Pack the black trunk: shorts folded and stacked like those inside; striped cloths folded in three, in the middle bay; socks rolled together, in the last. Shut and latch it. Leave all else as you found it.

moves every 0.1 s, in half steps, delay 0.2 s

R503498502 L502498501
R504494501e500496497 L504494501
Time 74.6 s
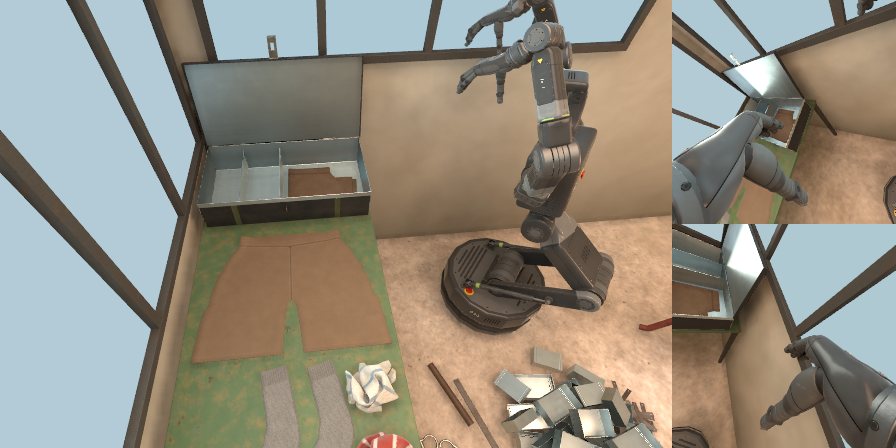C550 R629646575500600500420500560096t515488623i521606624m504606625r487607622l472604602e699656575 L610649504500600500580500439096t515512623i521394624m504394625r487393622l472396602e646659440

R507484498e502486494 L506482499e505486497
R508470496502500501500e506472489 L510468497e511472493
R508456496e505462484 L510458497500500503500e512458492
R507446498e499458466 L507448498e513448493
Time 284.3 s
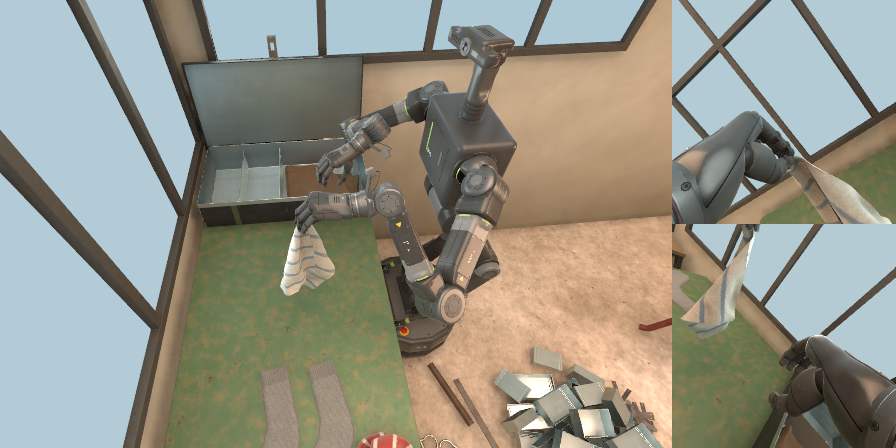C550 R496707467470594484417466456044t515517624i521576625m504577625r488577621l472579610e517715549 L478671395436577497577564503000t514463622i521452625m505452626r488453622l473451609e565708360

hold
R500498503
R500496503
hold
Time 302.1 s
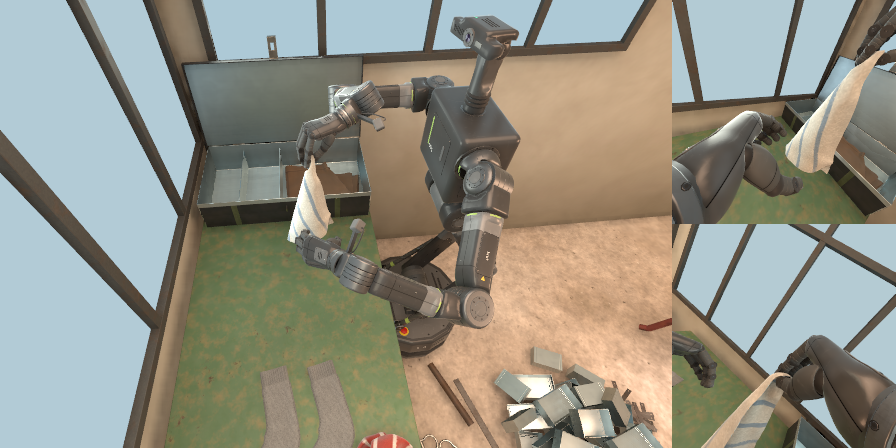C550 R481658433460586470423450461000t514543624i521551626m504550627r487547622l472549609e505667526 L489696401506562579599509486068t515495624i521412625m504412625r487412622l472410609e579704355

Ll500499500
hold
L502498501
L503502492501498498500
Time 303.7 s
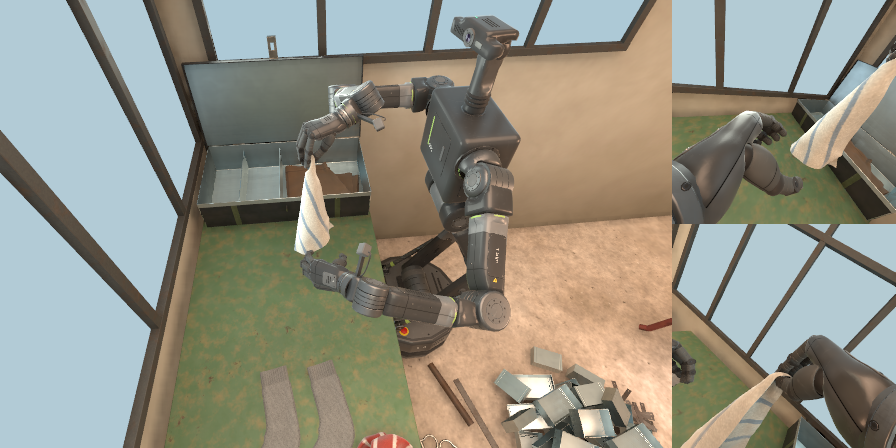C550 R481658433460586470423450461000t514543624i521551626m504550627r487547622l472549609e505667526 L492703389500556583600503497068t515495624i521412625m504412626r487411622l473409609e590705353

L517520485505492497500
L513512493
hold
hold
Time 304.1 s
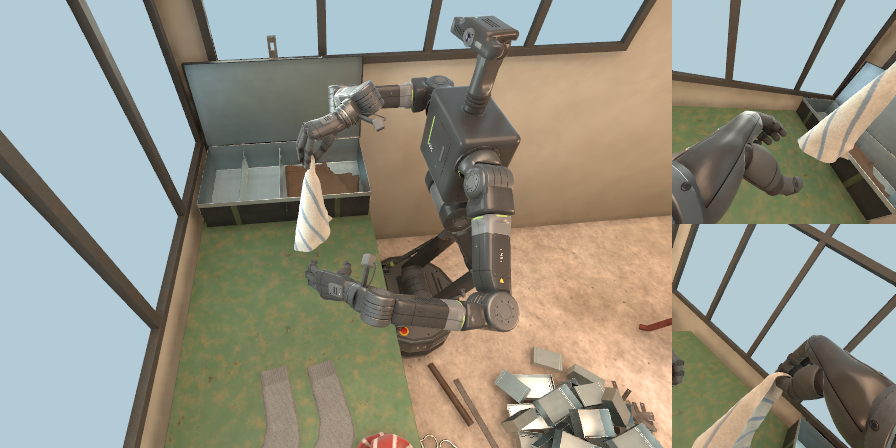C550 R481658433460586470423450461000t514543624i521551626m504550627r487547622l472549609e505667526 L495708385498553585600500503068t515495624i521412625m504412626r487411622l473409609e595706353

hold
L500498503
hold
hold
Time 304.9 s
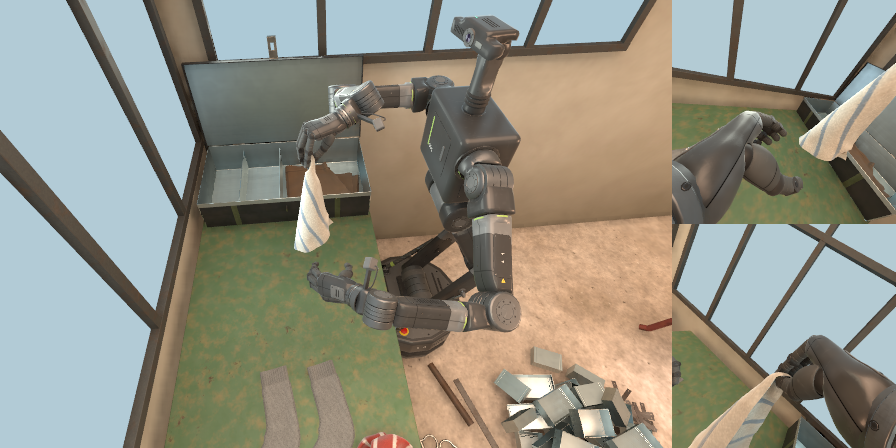C550 R481658433460586470423450461000t514543624i521551626m504550627r487547622l472549609e505667526 L496708385497553585600500503068t515495624i521412625m504412626r487411622l473409609e596706353

hold
hold
hold
hold
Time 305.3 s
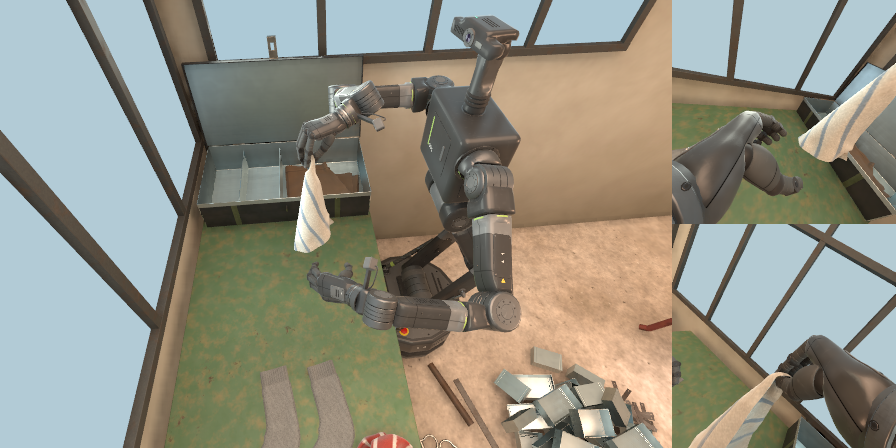C550 R481658433460586470423450461000t514543624i521551626m504550627r487547622l472549609e505667526 L496708385497553585600500503068t515495624i521412625m504412626r487411622l473409609e596706353

hold
hold
hold
hold
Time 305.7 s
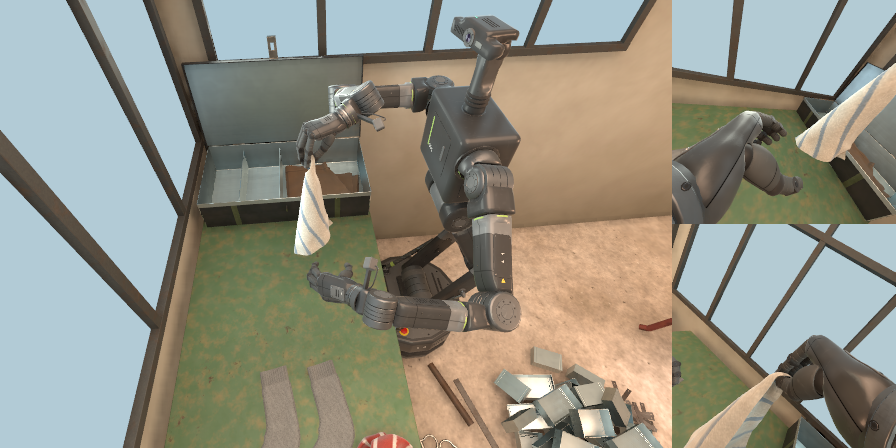C550 R481658433460586470423450461000t514543624i521551626m504550627r487547622l472549609e505667526 L496708385497553585600500503068t515495624i521412625m504412626r487411622l473409609e596706353

hold
hold
hold
hold
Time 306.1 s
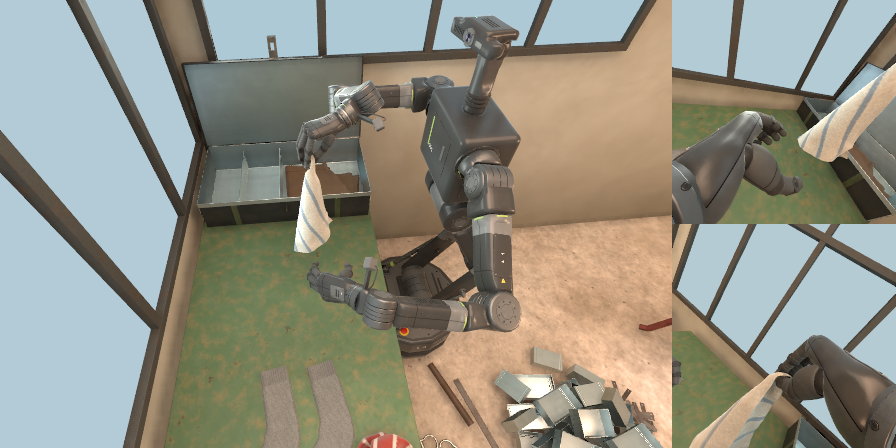C550 R481658433460586470423450461000t514543624i521551626m504550627r487547622l472549609e505667526 L496708385497553585600500503068t515495624i521412625m504412626r487411622l473409609e596706353

hold
hold
hold
hold
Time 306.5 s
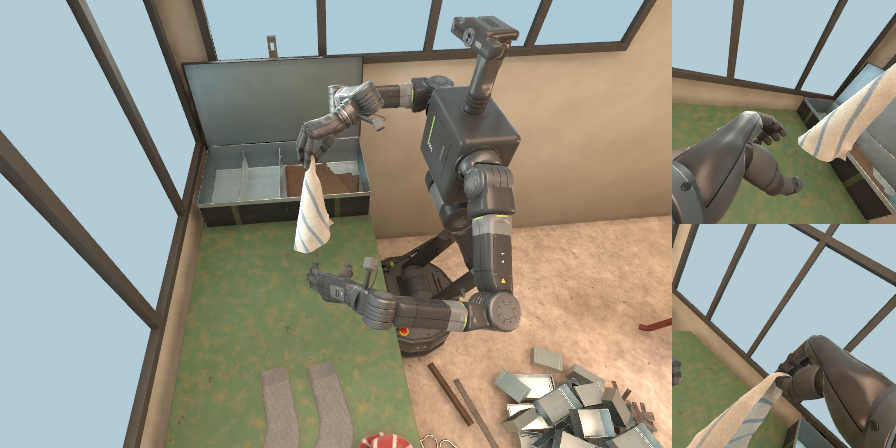C550 R481658433460586470423450461000t514543624i521551626m504550627r487547622l472549609e505667526 L496708385497553585600500503068t515495624i521412625m504412626r487411622l473409609e596706353

hold
hold
hold
hold
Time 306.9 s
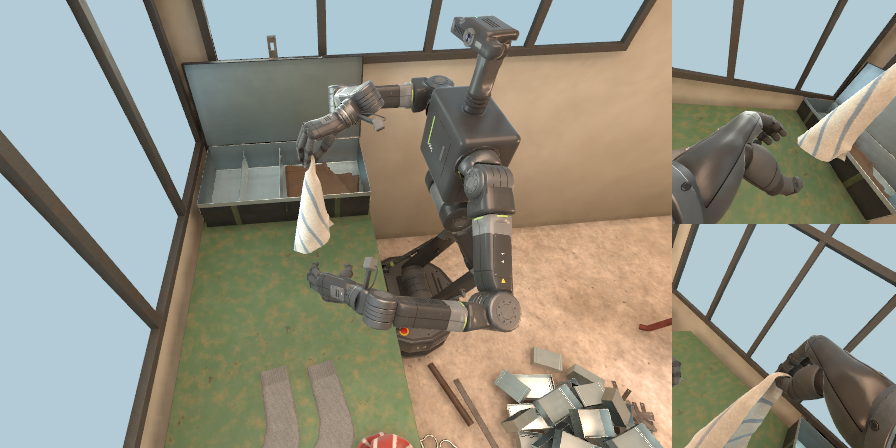C550 R481658433460586470423450461000t514543624i521551626m504550627r487547622l472549609e505667526 L496708385497553585600500503068t515495624i521412625m504412626r487411622l473409609e596706353

hold
hold
hold
hold
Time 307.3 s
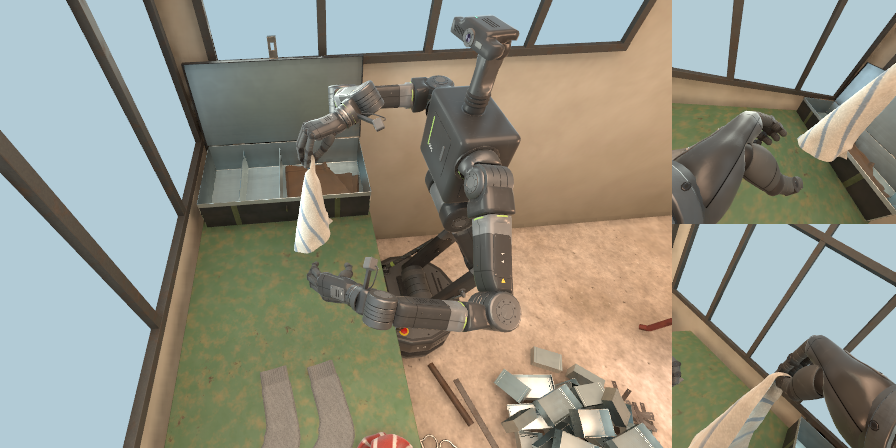C550 R481658433460586470423450461000t514543624i521551626m504550627r487547622l472549609e505667526 L496708385497553585600500503068t515495624i521412625m504412626r487411622l473409609e596706353

hold
hold
hold
hold
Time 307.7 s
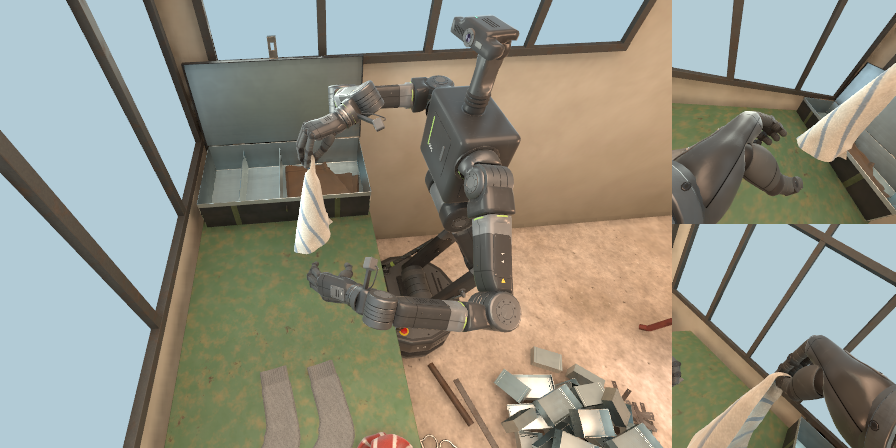C550 R481658433460586470423450461000t514543624i521551626m504550627r487547622l472549609e505667526 L496708385497553585600500503068t515495624i521412625m504412626r487411622l473409609e596706353

hold
hold
hold
hold
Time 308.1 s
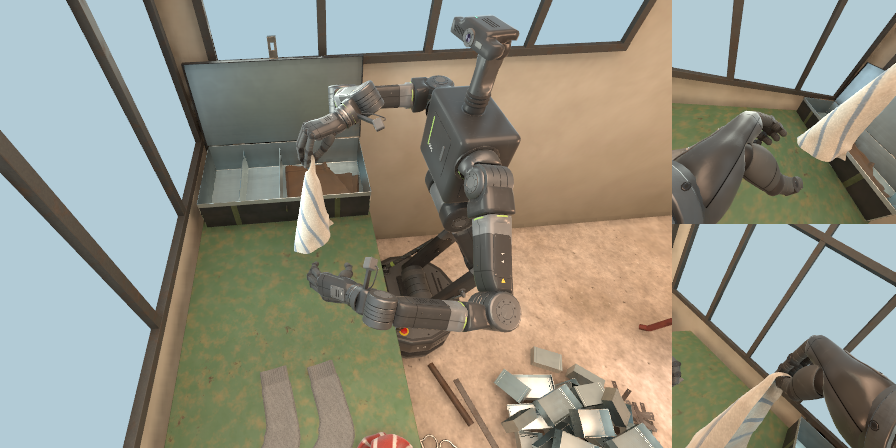C550 R481658433460586470423450461000t514543624i521551626m504550627r487547622l472549609e505667526 L496708385497553585600500503068t515495624i521412625m504412626r487411622l473409609e596706353

hold
hold
hold
R491508508500506497500 L501502511498494499500t500503500i500496500m500497500r500496500l499497499
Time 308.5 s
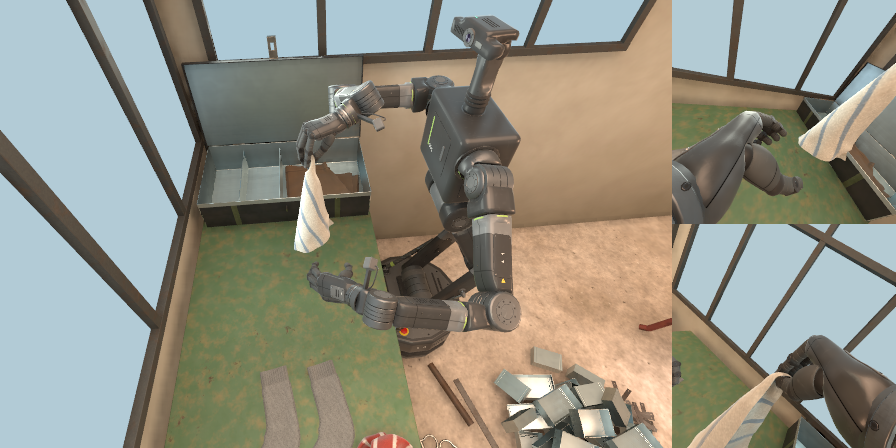C550 R481658433460586470423450461000t514543624i521551626m504550627r487547622l472549609e505667526 L496708385497553585600500503068t515495624i521412625m504412626r487411622l473409609e596706353

R479518514499512494500e500504500 L501508524498486499500t500509500i500491500m500491500r500491500l499492497
R465532521496520492500e499512504 L501516537496478499500t500512500i500490501m500488500r500489500l500492496
R457538525494524488500e499518504 L501520547496472499500r500491500l500493497e542490495
R453544527493526487500 L500522551496468499500i500496500
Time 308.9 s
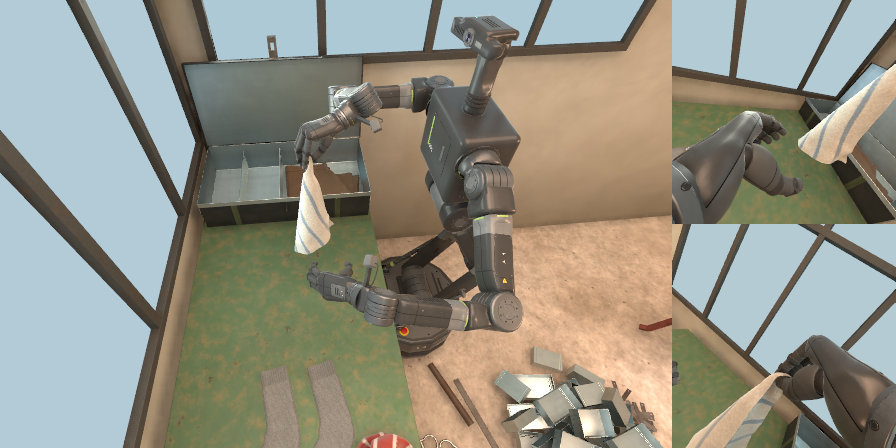C550 R479660434460587471420452464000t514543624i521551626m504550627r487547622l472549609e505668526 L496709387494553584600499507076t515499625i521407625m504408626r487407622l472406607e598706353

R456538526494528488500 L500520551497468500500
R459542523496528486500i497476488 L500524554498470499500
R463534521496528486500 L502522555498470499500
R465530518496528486500 L502520555496468499500
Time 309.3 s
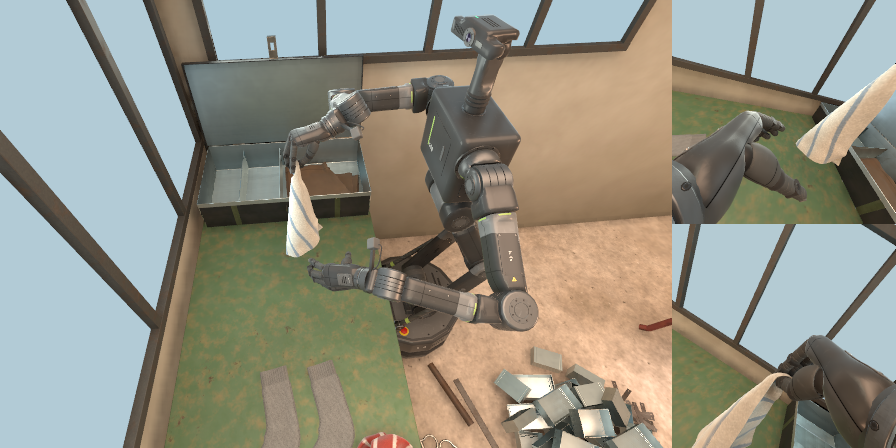C550 R469669439463589474411458481000t514543624i521552626m504550627r487547622l472549609e505672527 L495715396477556580596499528094t515508624i521399626m504399626r487398622l473400605e605703351

R471528518494526488500 L499522556496468499500
R475522516494526488500 L498520554496468499500
R480518515494526488500 L496520553496468499500
R485514509495524491500 L495518552496468499500
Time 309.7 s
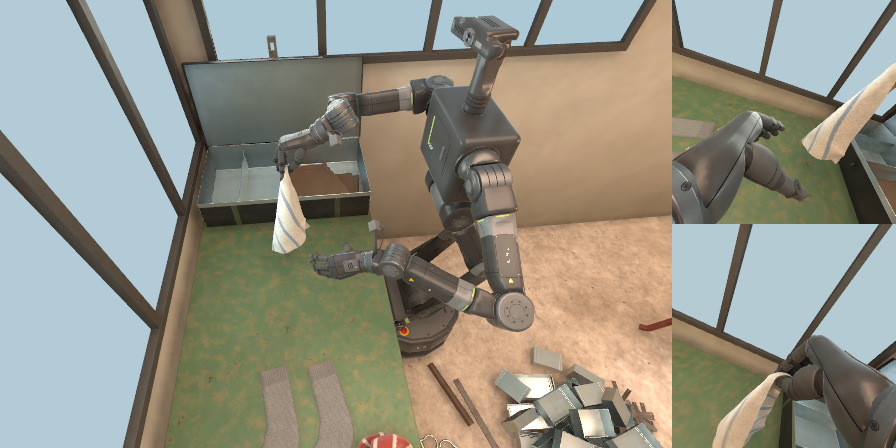C550 R462676443468592478406467500000t514543624i522551626m504550627r487547622l472549609e505675525 L494720407461558572588499548094t515508624i521399626m504399626r487398622l472400605e605711356

R488512508493522492500 L493520553498468499500
R489510507494520495500 L492520555498468499500
R491510508494518495500e500496490 L489520555497468498500e459566590
R491510508494518495500e499484494 L486520553497468498500
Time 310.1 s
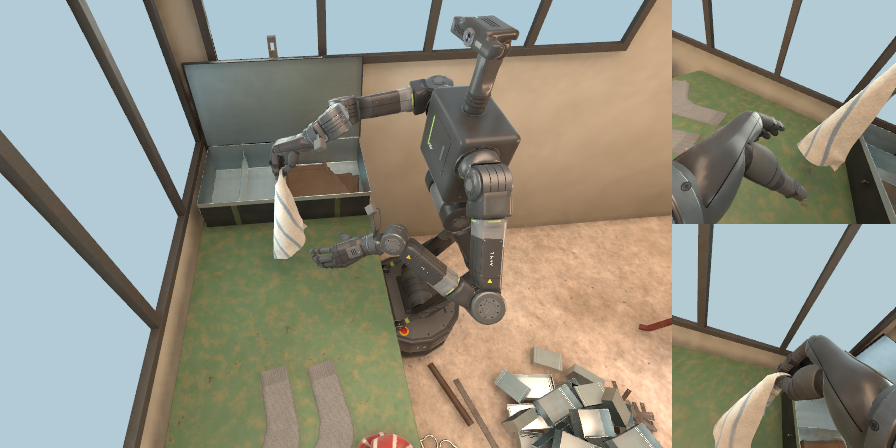C550 R458680445471593479405474518000t514543623i522551626m504550627r487547622l472549609e506676521 L492724417447559560575500567094t515508624i521399626m504399626r487398622l472400605e600730372

R491506508494518495500e500482497 L483520553497468498500
R492506507494518495500e501486493 L480518553497470498500
R495506506492518494500e501486493 L479518555497470498500
R496506505492520494500e501480493 L478520554500468497500
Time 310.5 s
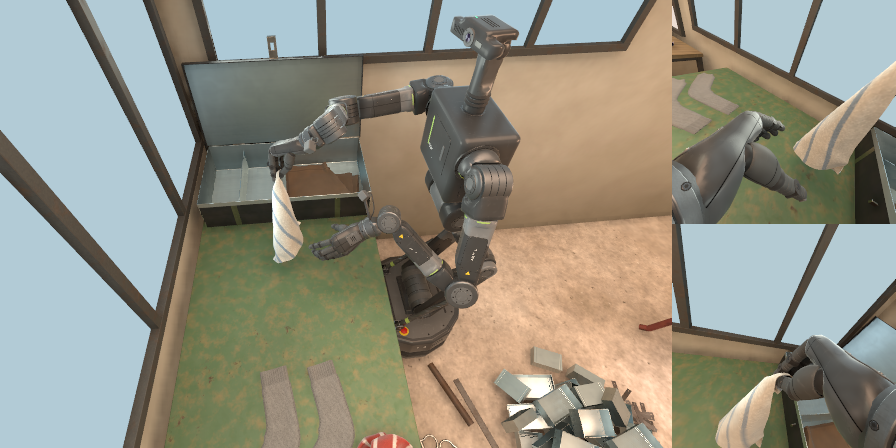C550 R456682446472594479407479531000t514543623i522551626m504550627r487547622l472549609e506674520 L489729427435561546558499582094t515508624i521399626m504399626r487398622l472400605e592742391

R496502505492520497500e499474494 L476520555500468497500e452510579
R499502504494518495500e501472496 L474520556497468498500e438498555
R499500504494518495500e501472496 L473516553497470498500e433488539
R500498503494514495500 L478514544498476499500e448488540
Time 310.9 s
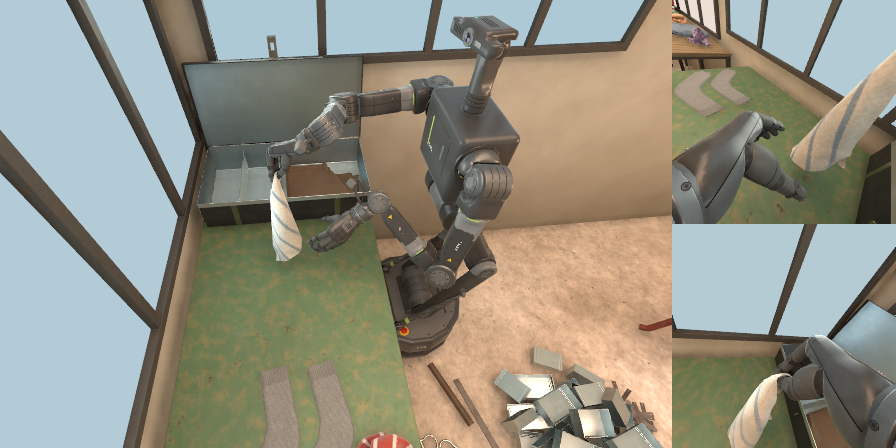C550 R454684446472593478412484544000t514544623i522551626m504550627r487547622l472549609e506670518 L484734437428563530538499592094t515508624i521399626m504399626r487398622l472400605e583747410

R502498501495510496500e501484496 L485510532498482499500e467494538
R503496502497506498500 L495504519
R503496502
L503498500500500500500
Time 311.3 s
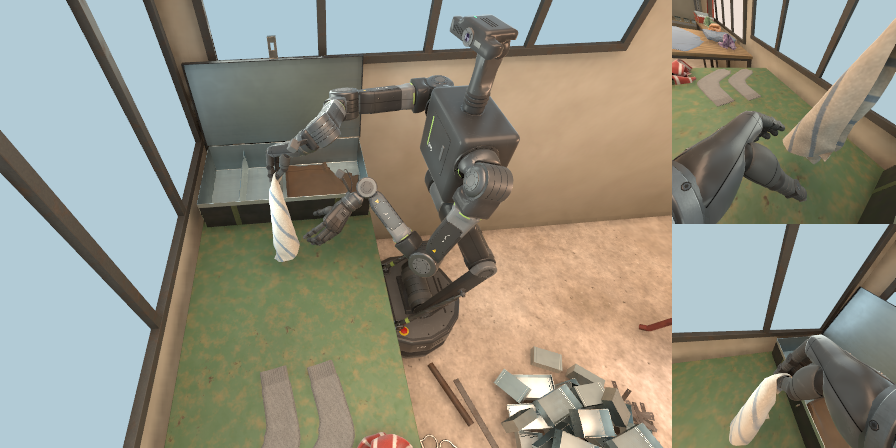C550 R454684447473594477416490553000t515544623i522551626m504550627r487547622l472549609e506666518 L479737445425564516521500598094t515508624i521399626m504399626r487398622l472400605e572745418

hold
hold
hold
hold
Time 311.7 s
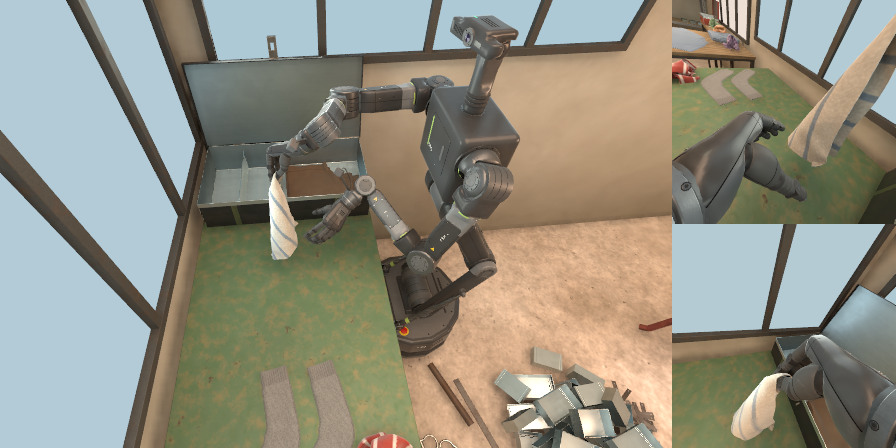C550 R454684447473594477417490555000t515544623i522551626m504550627r487547622l472549609e506665517 L478737446425564515519500598094t515508624i521399626m504399626r487398622l472400605e572745419

L502498501
hold
hold
hold
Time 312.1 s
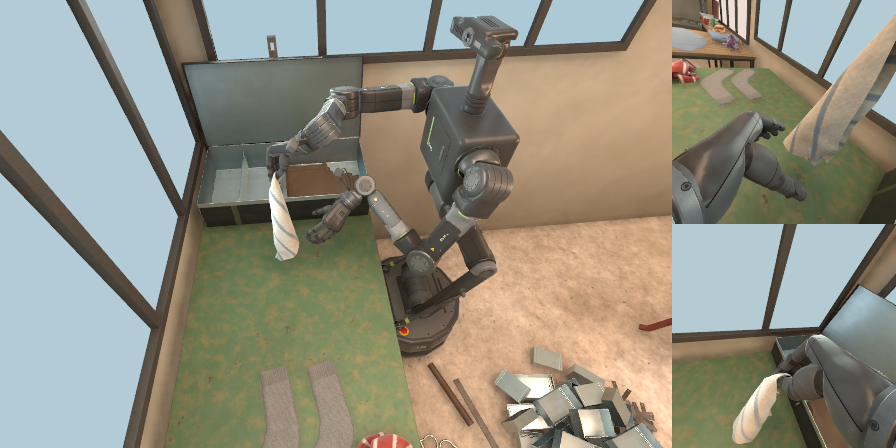C550 R454684447473594477417490554000t515544623i522551626m504550627r487547622l472549609e506666517 L478737446425564515520500598094t515508624i521399626m504399626r487398622l472400605e572745419

hold
hold
hold
hold
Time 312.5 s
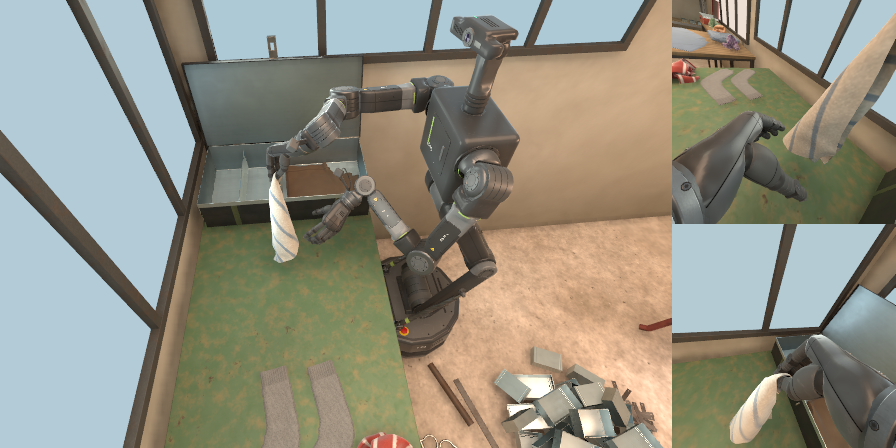C550 R454684447473594477417490554000t515544623i522551626m504550627r487547622l472549609e506666517 L478737446425564515520500598094t515508624i521399626m504399626r487398622l472400605e572745419

hold
hold
hold
hold
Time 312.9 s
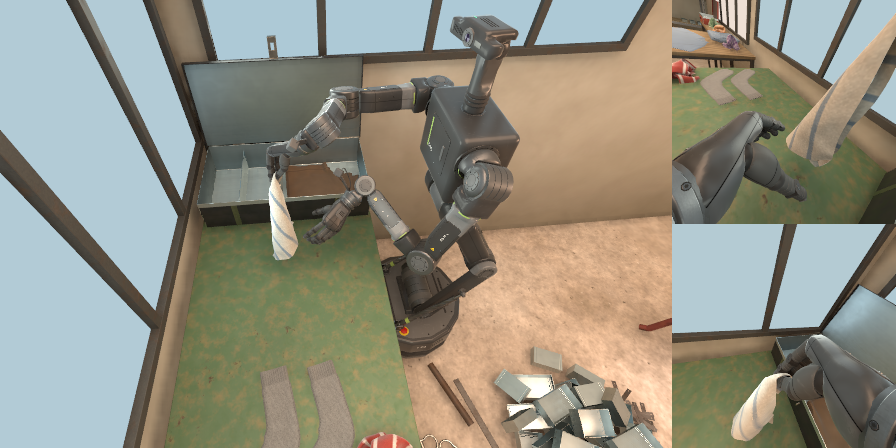C550 R454684447473594477417490554000t515544623i522551626m504550627r487547622l472549609e506666517 L478737446425564515520500598094t515508624i521399626m504399626r487398622l472400605e572745419

hold
hold
hold
hold
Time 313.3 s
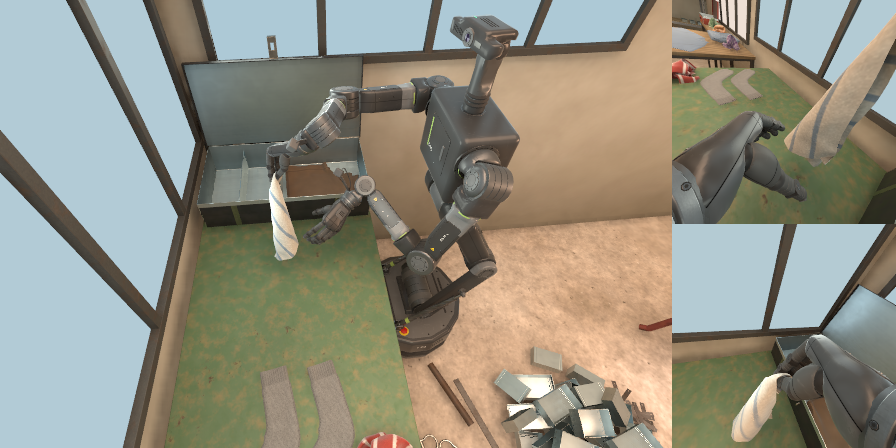C550 R454684447473594477417490554000t515544623i522551626m504550627r487547622l472549609e506666517 L478737446425564515520500598094t515508624i521399626m504399626r487398622l472400605e572745419

hold
hold
hold
hold
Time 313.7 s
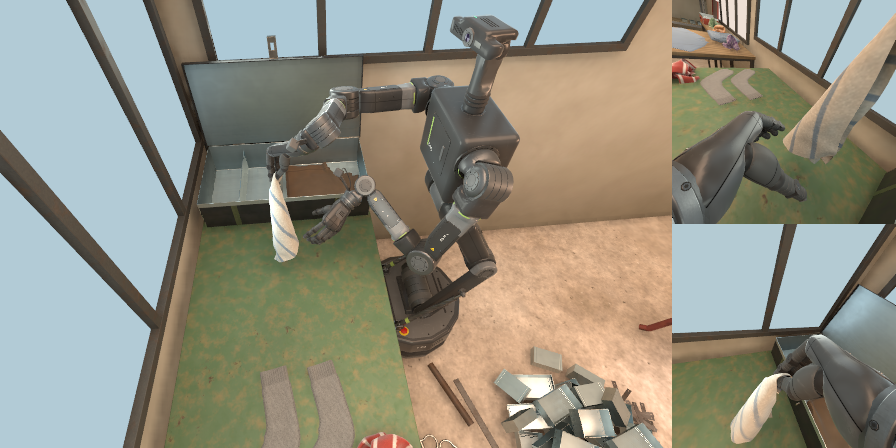C550 R454684447473594477417490554000t515544623i522551626m504550627r487547622l472549609e506666517 L478737446425564515520500598094t515508624i521399626m504399626r487398622l472400605e572745419

hold
hold
hold
hold
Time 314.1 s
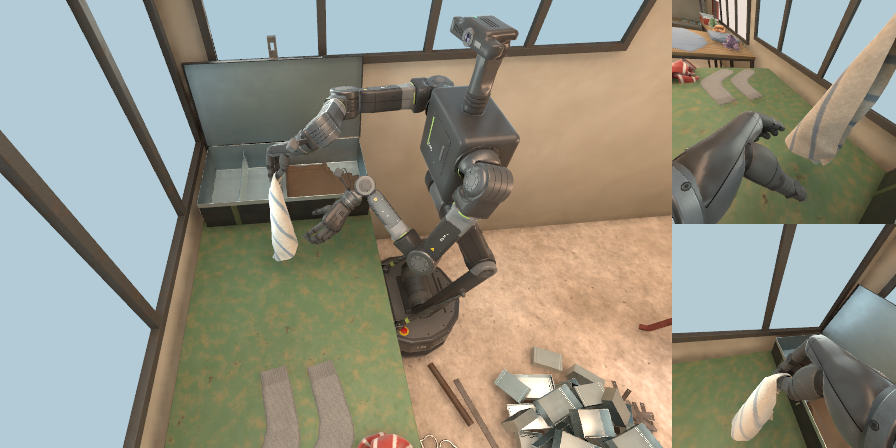C550 R454684447473594477417490554000t515544623i522551626m504550627r487547622l472549609e506666517 L478737446425564515520500598094t515508624i521399626m504399626r487398622l472400605e572745419

hold
hold
hold
hold
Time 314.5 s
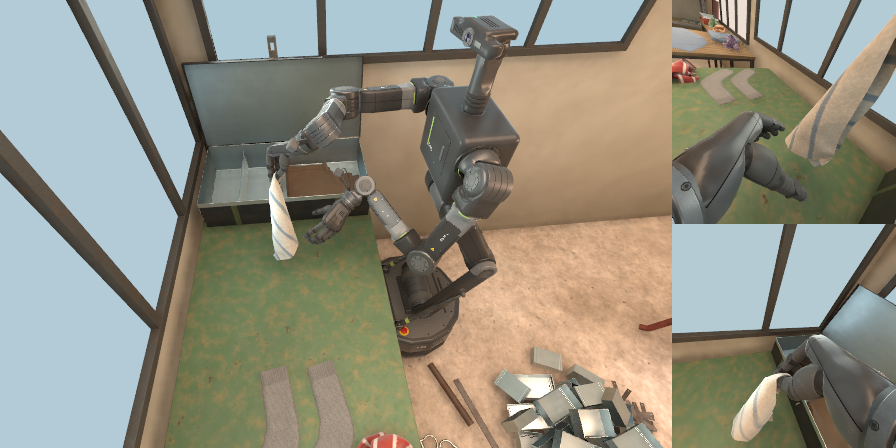C550 R454684447473594477417490554000t515544623i522551626m504550627r487547622l472549609e506666517 L478737446425564515520500598094t515508624i521399626m504399626r487398622l472400605e572745419

hold
hold
hold
hold
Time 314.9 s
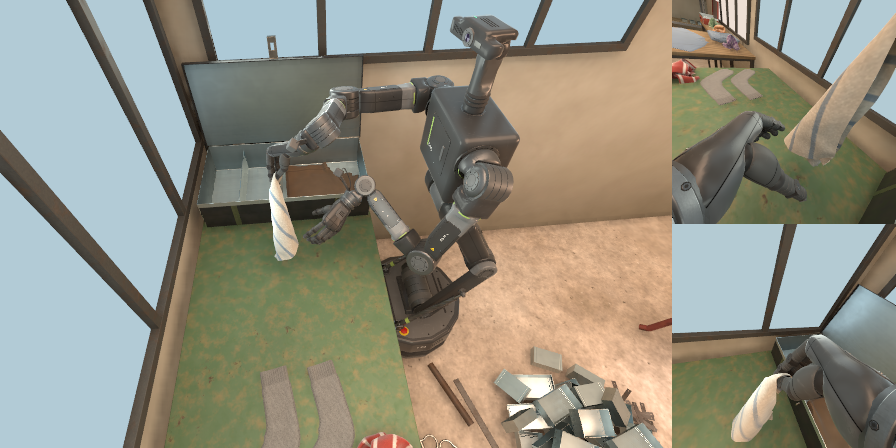C550 R454684447473594477417490554000t515544623i522551626m504550627r487547622l472549609e506666517 L478737446425564515520500598094t515508624i521399626m504399626r487398622l472400605e572745419

hold
hold
hold
hold
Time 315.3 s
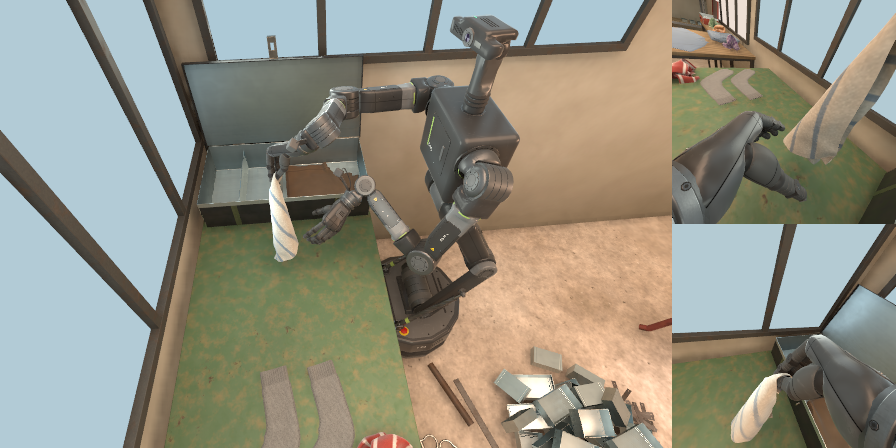C550 R454684447473594477417490554000t515544623i522551626m504550627r487547622l472549609e506666517 L478737446425564515520500598094t515508624i521399626m504399626r487398622l472400605e572745419

hold
hold
hold
hold
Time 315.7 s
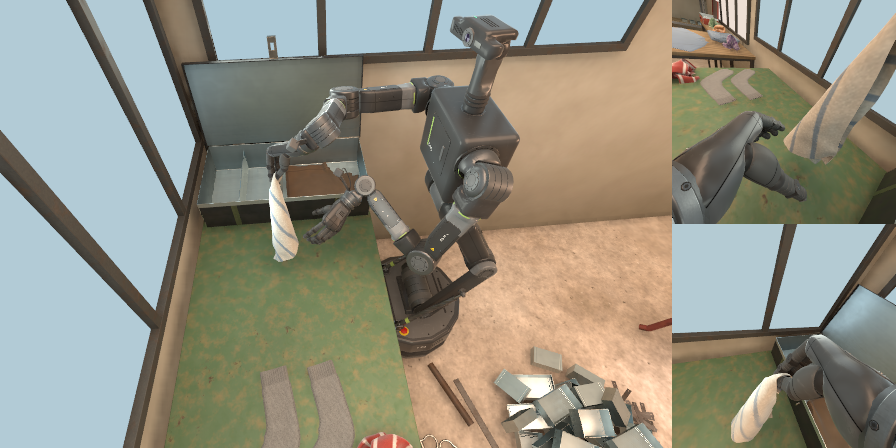C550 R454684447473594477417490554000t515544623i522551626m504550627r487547622l472549609e506666517 L478737446425564515520500598094t515508624i521399626m504399626r487398622l472400605e572745419

hold
hold
hold
hold
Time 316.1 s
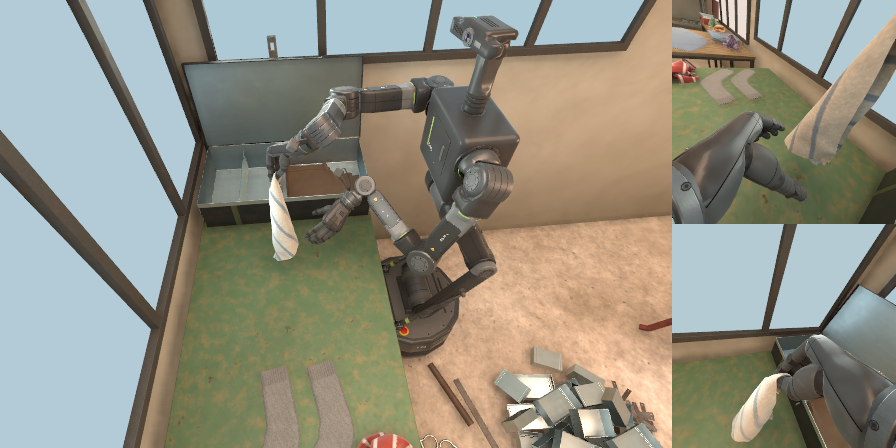C550 R454684447473594477417490554000t515544623i522551626m504550627r487547622l472549609e506666517 L478737446425564515520500598094t515508624i521399626m504399626r487398622l472400605e572745419

hold
hold
hold
hold
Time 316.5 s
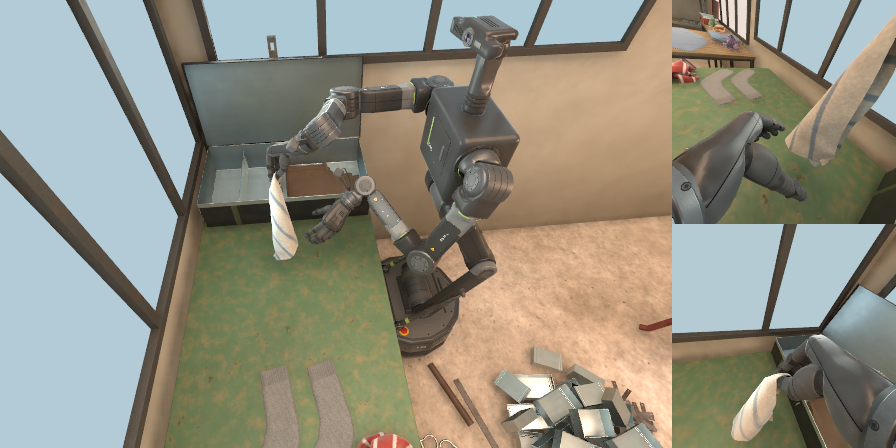C550 R454684447473594477417490554000t515544623i522551626m504550627r487547622l472549609e506666517 L478737446425564515520500598094t515508624i521399626m504399626r487398622l472400605e572745419

hold
R502498501502500501500
R501498498505500504500
R501498498509502507500e503484490
R501498496514502511500e504470488
R499498494520504513500e509462482
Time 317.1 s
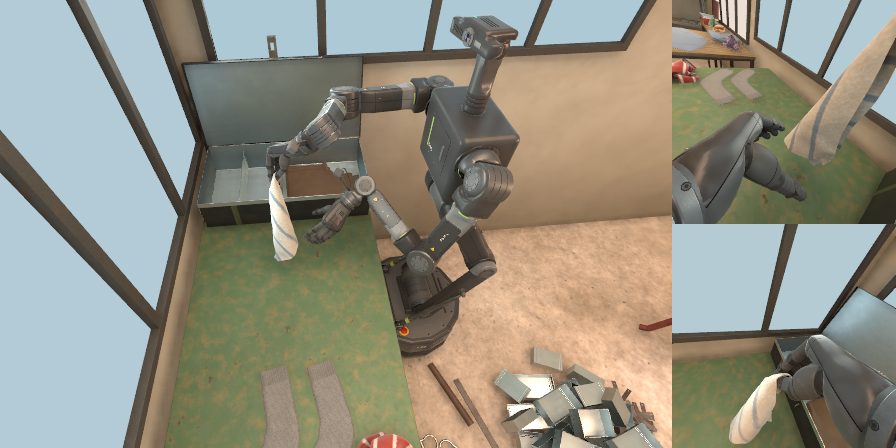C550 R454684447472594479417487554000t515544623i522551626m504550627r487547622l472549609e506665517 L478737446425564515520500598094t515508624i521399626m504399626r487398622l472400605e572745419

R498496493522504515500e511464473
R498502496522504515500e512468472 L503502500
R498498496522504515500
R498500496522504515500
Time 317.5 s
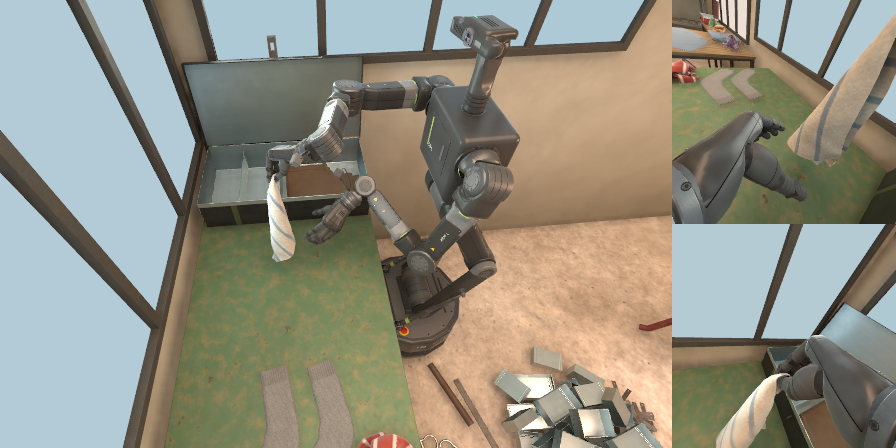C550 R452685446463593492420472553000t515544623i522551626m504550627r487547622l472549609e508659513 L478737446425564515520500598094t515508624i521399626m504399626r487398622l472400605e572745419

R498500493522502515500
R497500495523502516500
R498500496523504516500
R498500496522504517500
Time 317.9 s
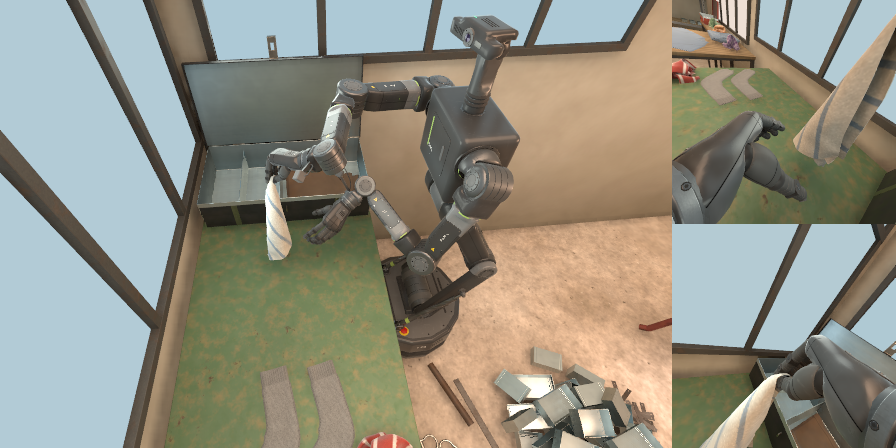C550 R451685445454588507425456549000t515544623i522551626m504550627r487547622l472549609e510656507 L478737446425564515520500598094t515508624i521399626m504399626r487398622l472400605e572745419

R498502496520504516500
R498502496522502515500e510524472
R498502496522502515500
R498502496522504515500e512530472
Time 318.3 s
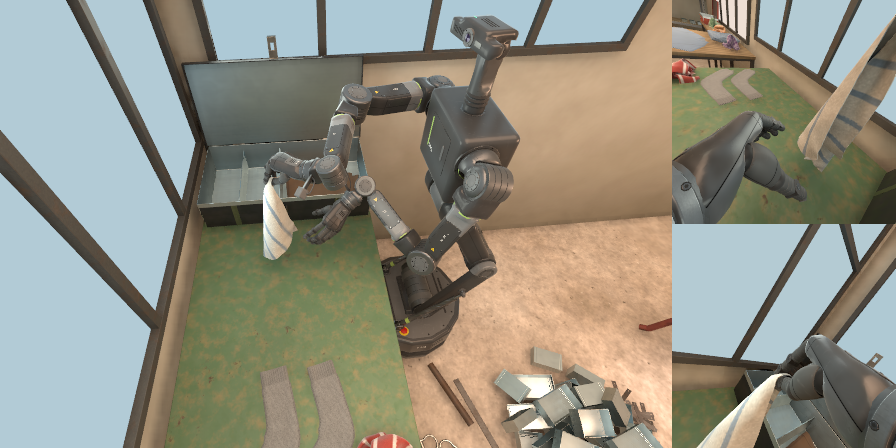C550 R450685444445580522432441543000t514543623i522551626m504550627r487547622l472549609e513657501 L478737446425564515520500598094t515508624i521399626m504399626r487398622l472400605e572745419

R497500498517504514500
R501500498513502510500e507522485
R502498501508500506500
hold
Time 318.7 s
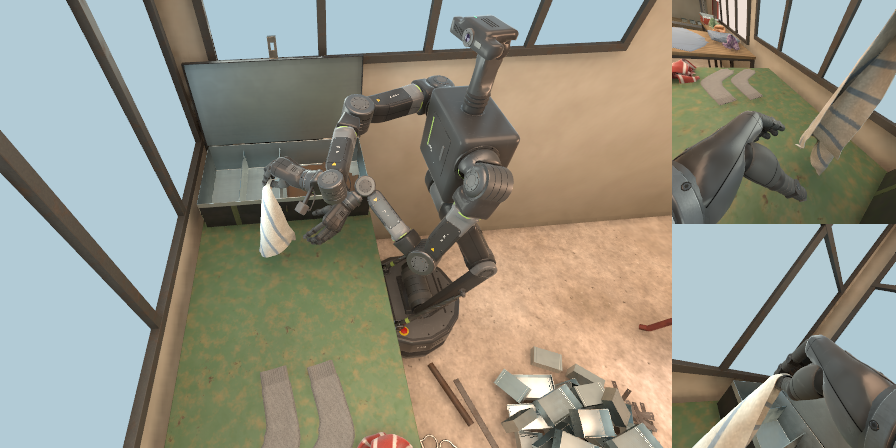C550 R449685444438571534438430536000t514543623i522550626m504550627r487547622l472549609e515662495 L478737446425564515520500598094t515508624i521399626m504399626r487398622l472400605e572745419

hold
hold
hold
hold
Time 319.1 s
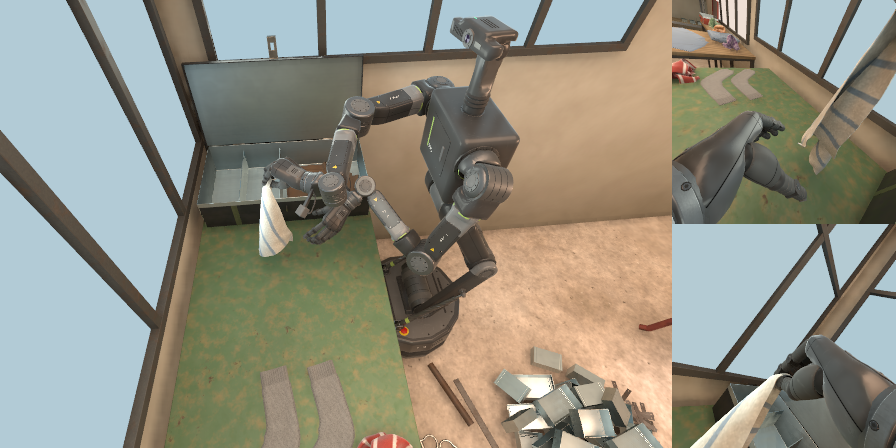C550 R449685444437569535440428534000t514543623i522550626m504550627r487547622l472549609e516664494 L478737446425564515520500598094t515508624i521399626m504399626r487398622l472400605e571746419

hold
hold
hold
hold
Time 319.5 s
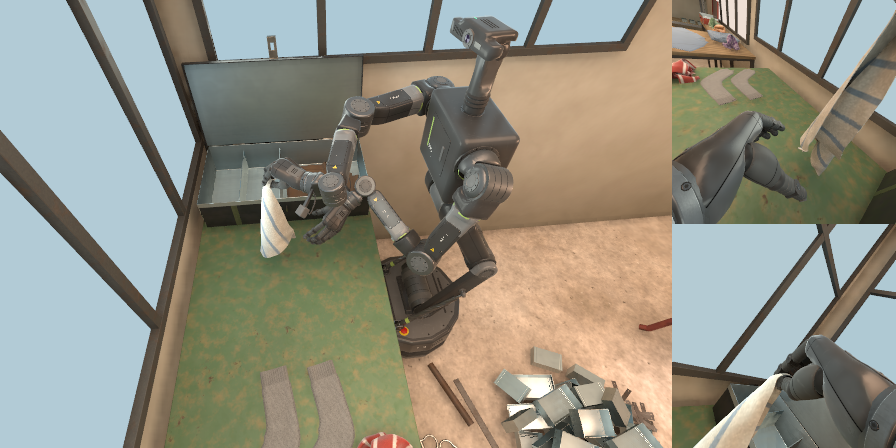C550 R449685443437569535440428534000t514543623i522550626m504550627r487547622l472549609e516664494 L478737446425564515520500598094t515508624i521399626m504399626r487398622l472400605e572746419

hold
hold
hold
hold
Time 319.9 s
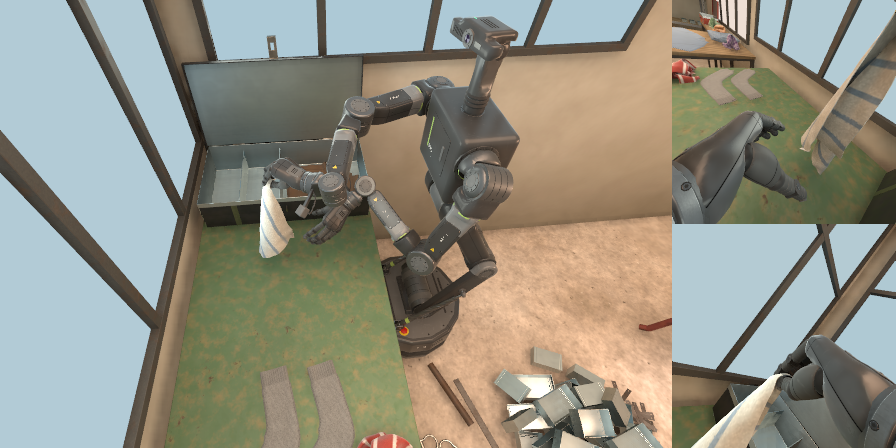C550 R449685443437569535439428534000t514543623i522550626m504550627r487547622l472549609e516664494 L478737446425564515520500598094t515508624i521399626m504399626r487398622l472400605e572746419

hold
hold
hold
hold
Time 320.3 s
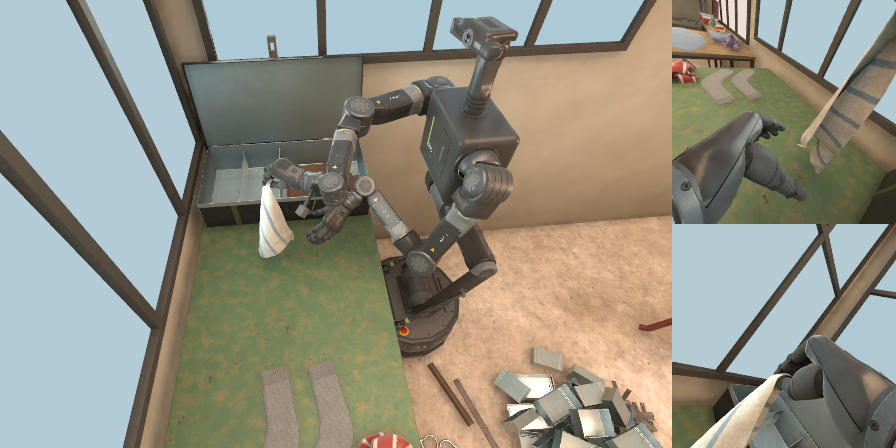C550 R449685443437569535440428534000t514543623i522550626m504550627r487547622l472549609e516664494 L478737446425564515520500598094t515508624i521399626m504399626r487398622l472400605e572746419

hold
hold
hold
hold
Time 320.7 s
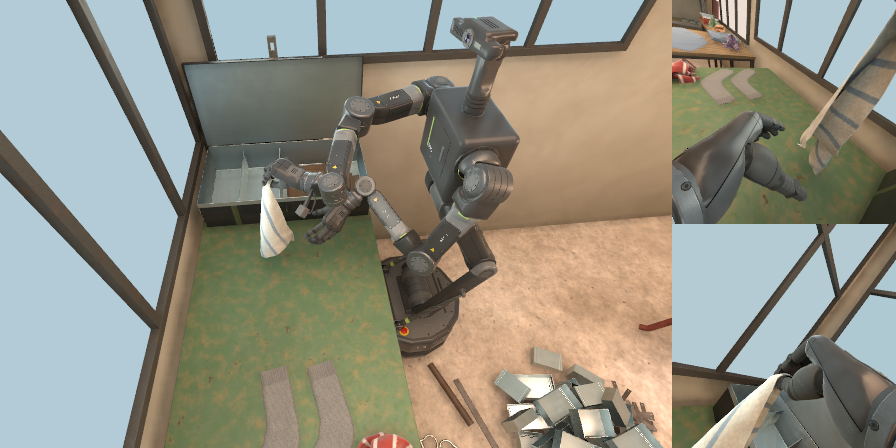C550 R449685443437569535440428534000t514543623i522550626m504550627r487547622l472549609e516664494 L478737446425564515520500598094t515508624i521399626m504399626r487398622l472400605e572746419

hold
hold
hold
hold
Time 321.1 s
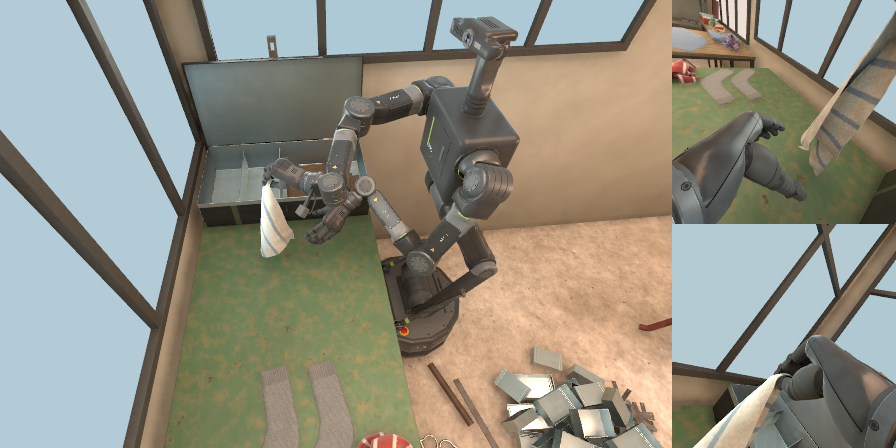C550 R449685443437569535440428534000t514543623i522550626m504550627r487547622l472549609e516664494 L478737446425564515520500598094t515508624i521399626m504399626r487398622l472400605e572746419

hold
hold
hold
hold
